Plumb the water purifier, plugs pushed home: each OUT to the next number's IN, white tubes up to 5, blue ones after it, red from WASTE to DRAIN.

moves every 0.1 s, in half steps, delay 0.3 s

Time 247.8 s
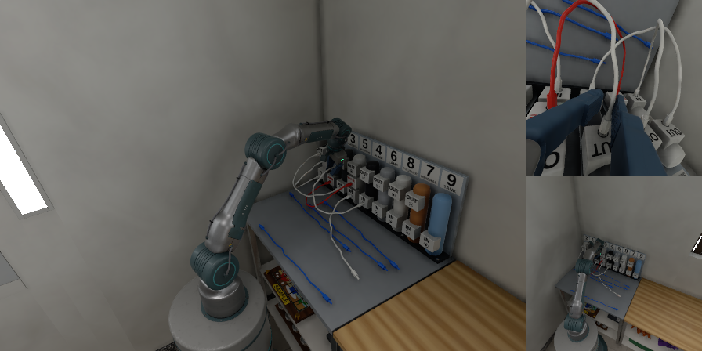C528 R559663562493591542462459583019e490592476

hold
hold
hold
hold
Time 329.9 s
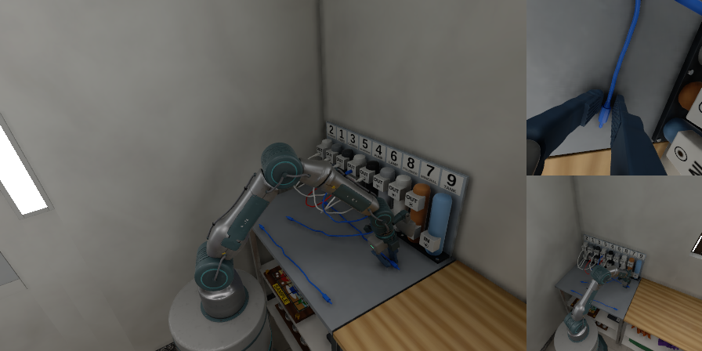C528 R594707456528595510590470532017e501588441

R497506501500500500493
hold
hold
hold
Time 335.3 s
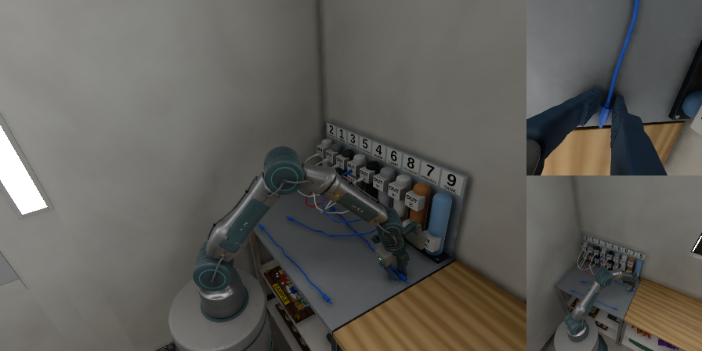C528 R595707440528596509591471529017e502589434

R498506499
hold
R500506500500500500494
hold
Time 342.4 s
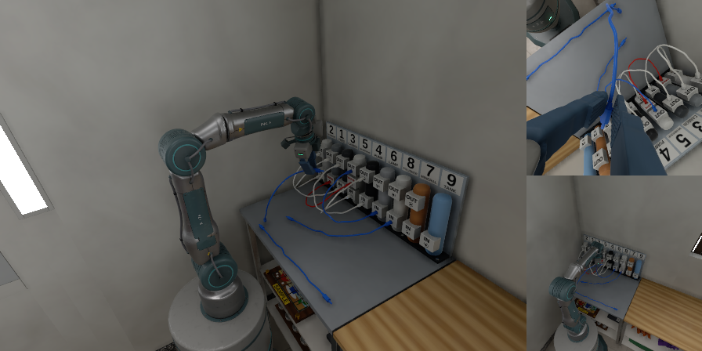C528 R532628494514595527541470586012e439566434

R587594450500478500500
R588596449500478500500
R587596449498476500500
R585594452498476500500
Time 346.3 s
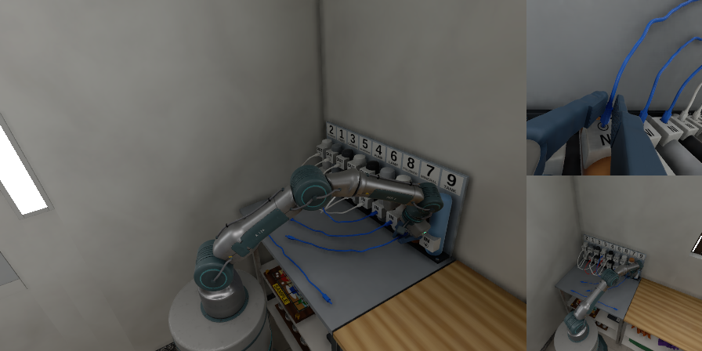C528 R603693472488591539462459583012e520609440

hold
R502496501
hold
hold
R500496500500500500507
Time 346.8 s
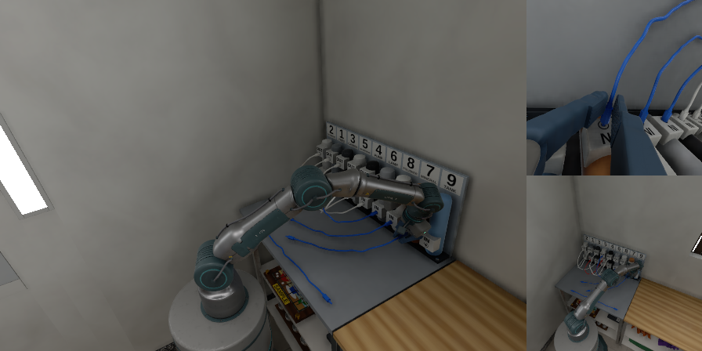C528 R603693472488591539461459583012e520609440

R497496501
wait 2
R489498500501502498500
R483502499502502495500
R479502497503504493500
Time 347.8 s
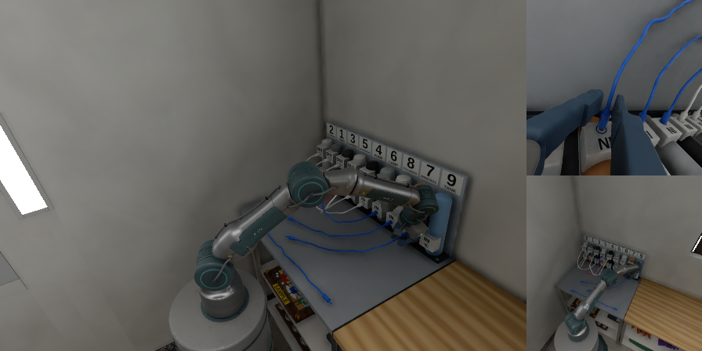C528 R601694472492591541461459583019e517604439

R507498503
R505498504
hold
hold
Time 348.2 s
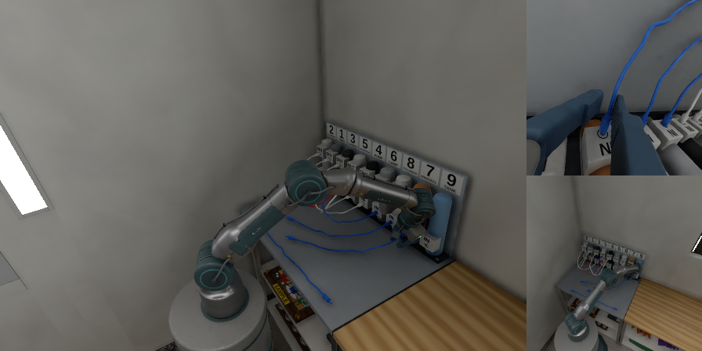C528 R600695471493591542462459583019e516603438

R499498502501500498487
hold
hold
hold
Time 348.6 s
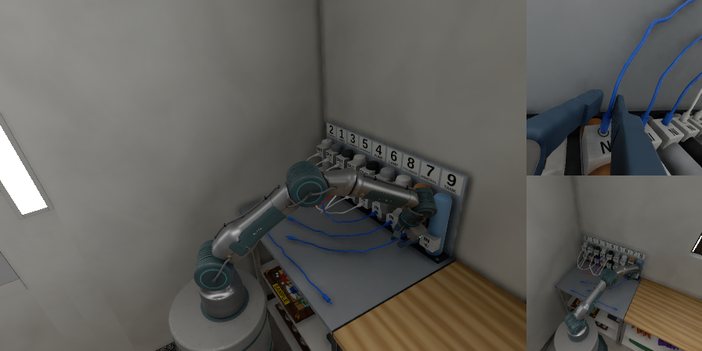C528 R601695471493591542462459583019e517604438

hold
hold
R498496504498500499497
hold
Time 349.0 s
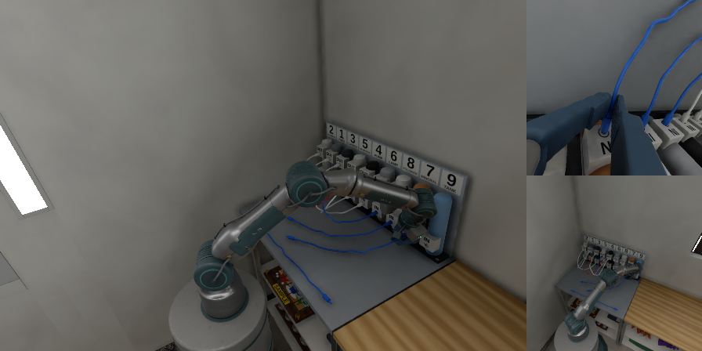C528 R601695471493590542462459583007e517604438

hold
R499496502
hold
hold
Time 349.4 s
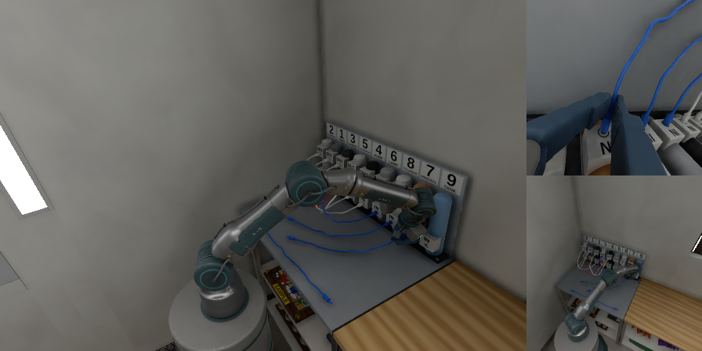C528 R601695471494591541462459583007e517604439

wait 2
R497494501498500506500
R497490501495500511500
R503492503
R508496506
R514496508
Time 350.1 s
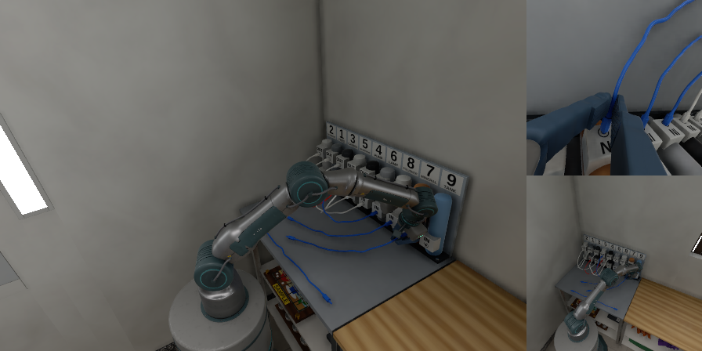C528 R601695471491591540463459583007e517604439

R520498510
R525498513501500498500
R527498513
R527496513
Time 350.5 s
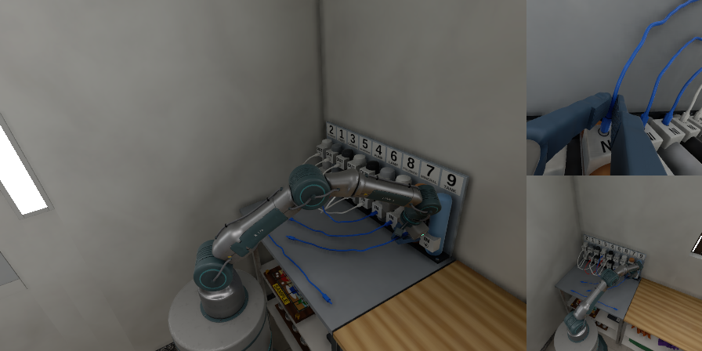C528 R601694471488591539464459584007e519607439

hold
hold
R507498505
R496496500
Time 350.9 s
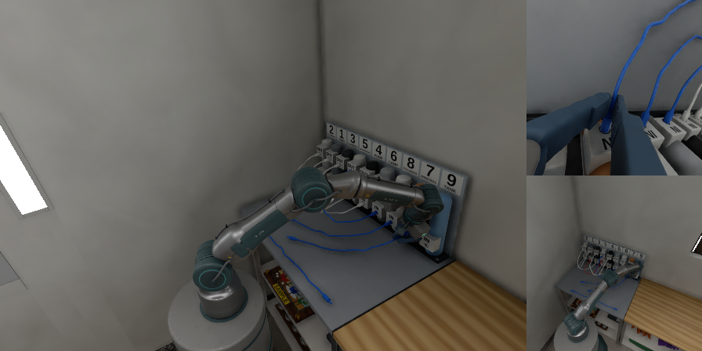C528 R602694471487591539464459584007e521610440

R494496500
R494496500
hold
hold
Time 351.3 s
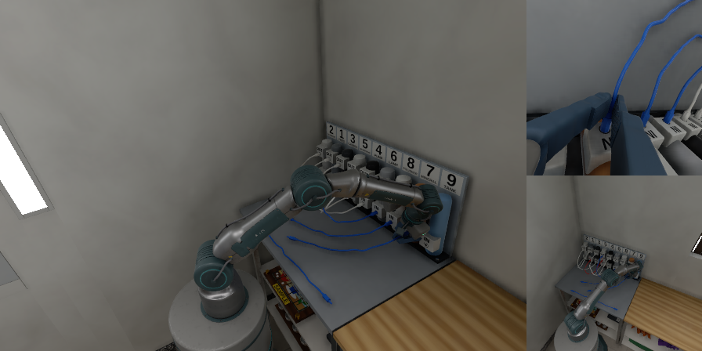C528 R602695471488591540464459584007e520608440

hold
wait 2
R496496500500500500514
R497496501
hold
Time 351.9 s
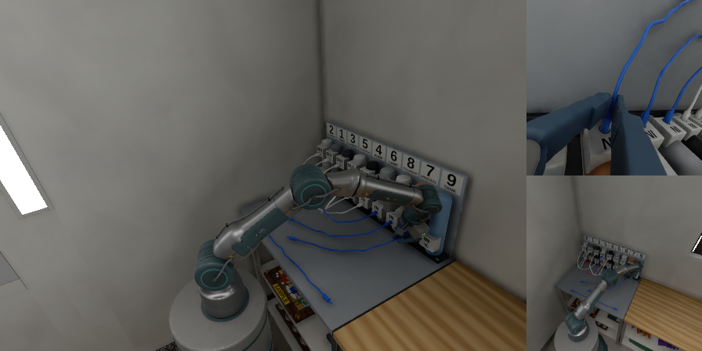C528 R602695471489591540464459584007e519607439

hold
R497492497
R494484493
R488472486
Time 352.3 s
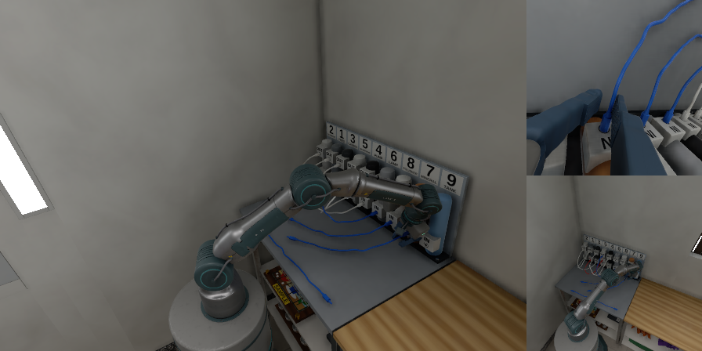C528 R602694472489591540464459584021e519607439

R480460481
R465450479498496499500
R451442482498490499500
R436434503498478499500
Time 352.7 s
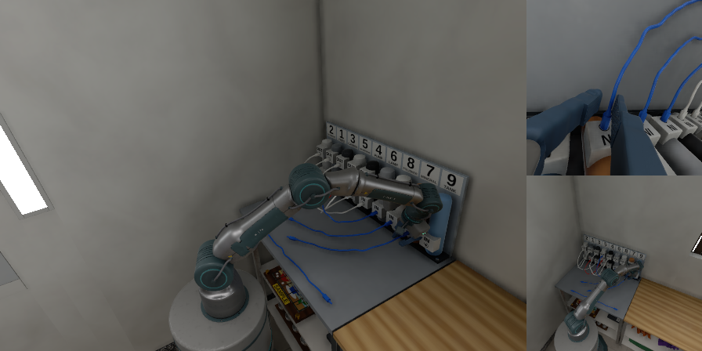C528 R601692470489591540464459584021e518606439

R424430527497468501500
R418426550496458500500
R416424560496454500500
R413422564494452501500
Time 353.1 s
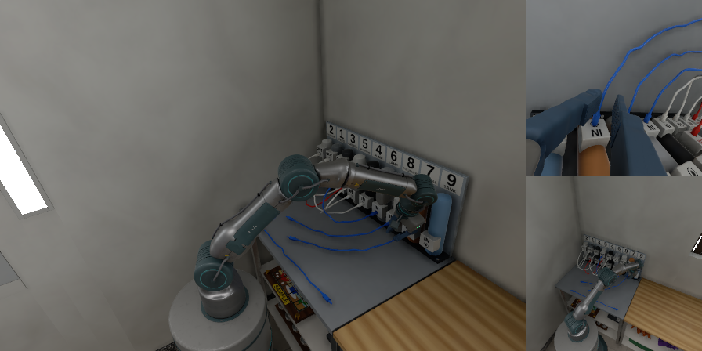C528 R592681467486591538457460581021e510596437

R415422564494450500500
R414428567496448499500
R409440568497448500500
R403460571497446499500
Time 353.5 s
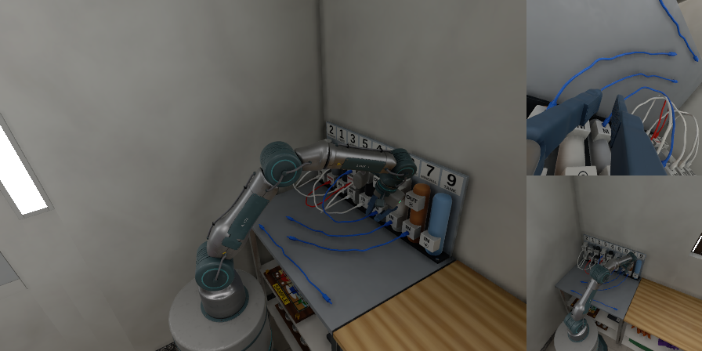C528 R575665478477593529434463565021e499587444

R401478573497444499500
R400488576497442497500
R398494576497440497500
R397496575497444496500
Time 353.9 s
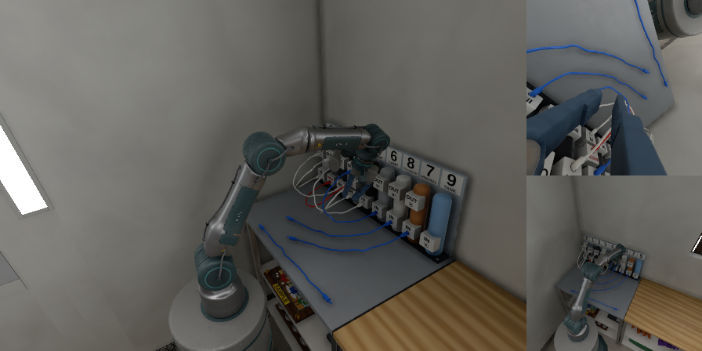C528 R557654492469594516414466537021e488581451

R400496574500450498500
R405496572500462498500
R412496567500474498500
R432496551500486500500
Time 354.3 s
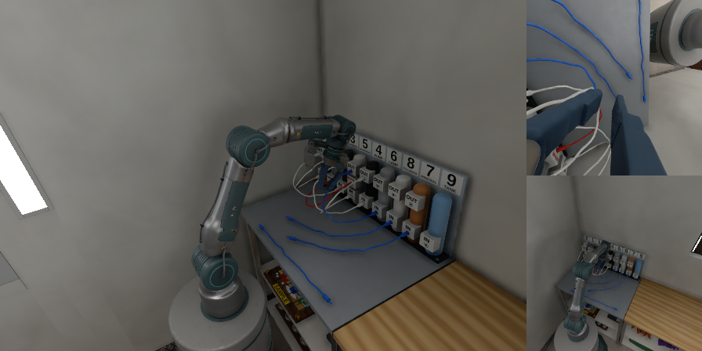C528 R536652508469595500405469499021e477577459

R456496531
R480498514
hold
hold
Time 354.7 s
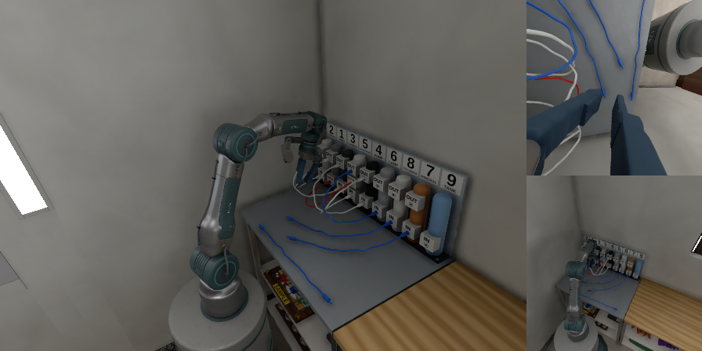C528 R518652522472596492407471479021e469576463

hold
hold
hold
R499498496
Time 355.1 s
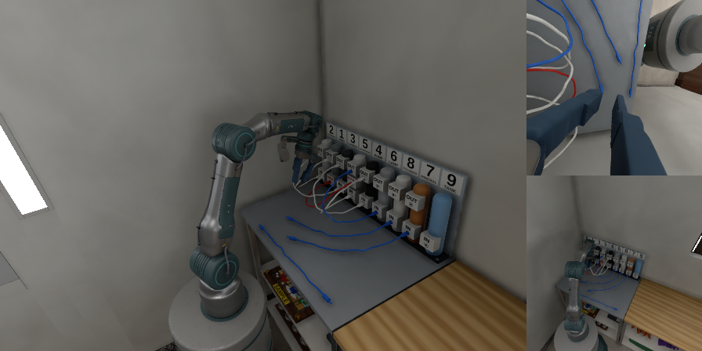C528 R515652524471595493407470479021e468575464

hold
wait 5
R497504503500490500500
R491512510500480500500
R486524523500462500500
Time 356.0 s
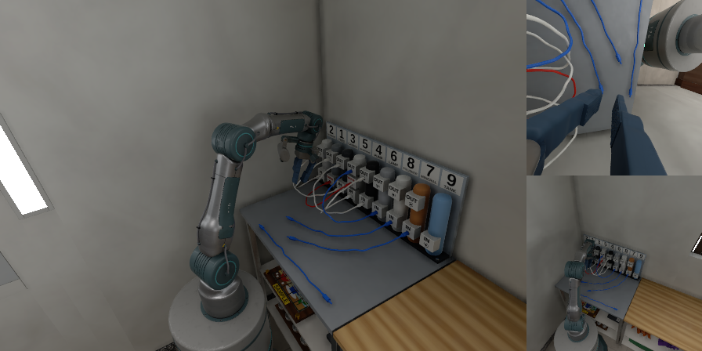C528 R515652524471595493407470479021e468575463

R482536532500450500500
R480552535500446500500
R481564533500452500500
R485584523503466499500
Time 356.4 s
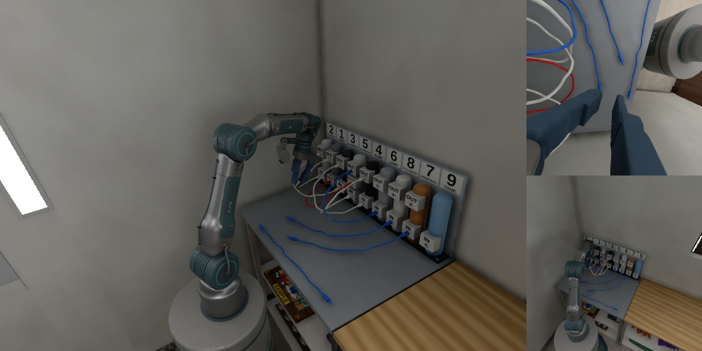C528 R514655526472595488411470465021e469577467

R490600515503482500500
R495608506500492500500
R496604502500498500500
R497578500
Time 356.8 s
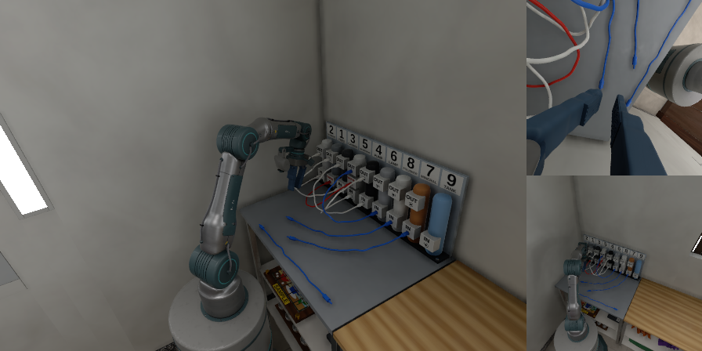C528 R511669534477595480428470438021e470581475

R497548497
R498520496
hold
hold
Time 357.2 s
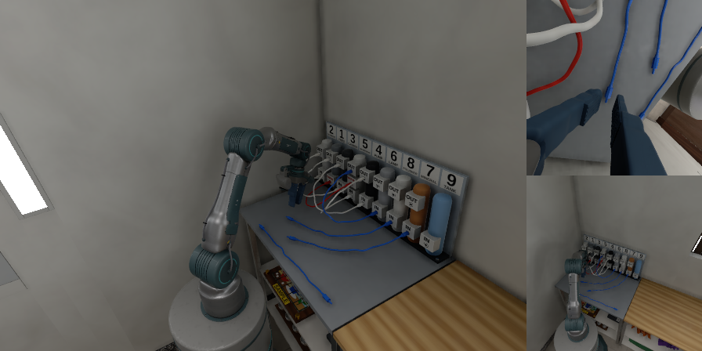C528 R510690535478595479430469435021e474586482

hold
R499498499
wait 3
R494508492
R488522486
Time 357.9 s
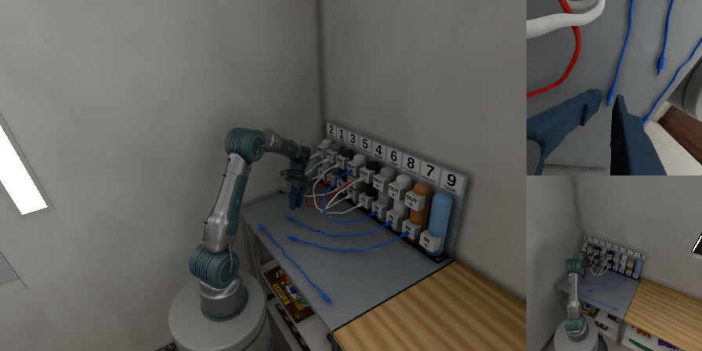C528 R510693535478595479430470435021e474586483

R482536481
R480542481
R484542485
R490536490
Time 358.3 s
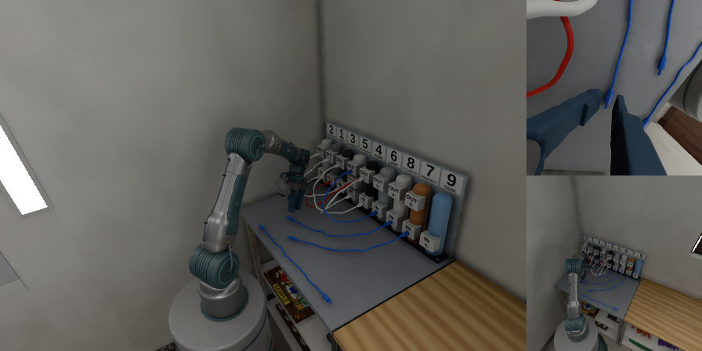C528 R508697534478595479430470435021e474586483

R497526494
R500516497
R500508497
hold
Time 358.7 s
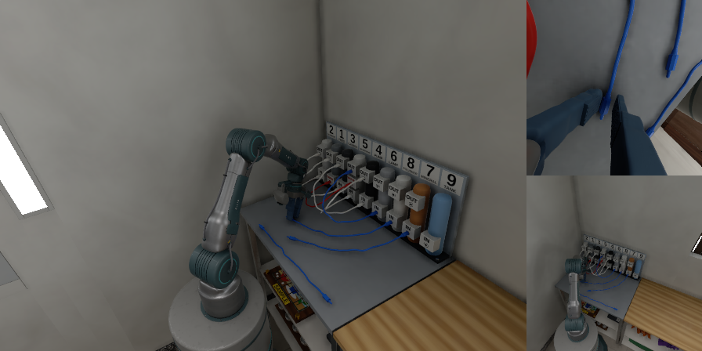C528 R506706531478595479430469435021e475587484

R497500497501500499496
hold
hold
hold
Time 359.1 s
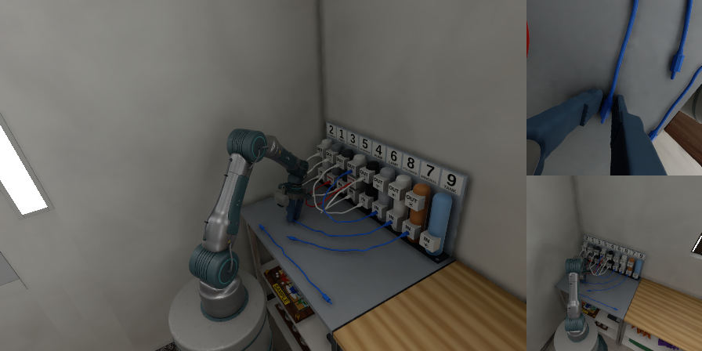C528 R506707531478595479430470435021e475588485

R500498497
R500500497
R500504497501500501494
hold
hold
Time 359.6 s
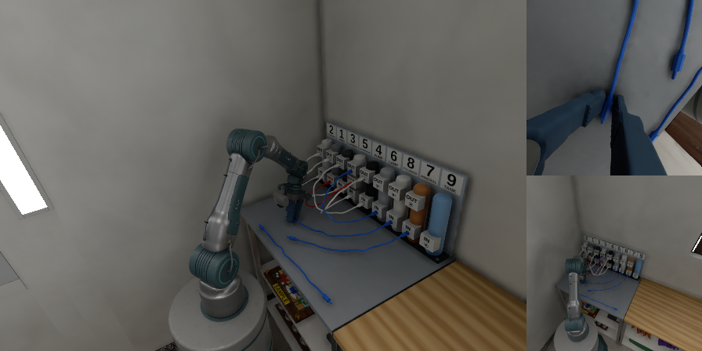C528 R506708531479596480430471435016e475588484

hold
R499494499500500500497
R499484499
R498460496500502500500
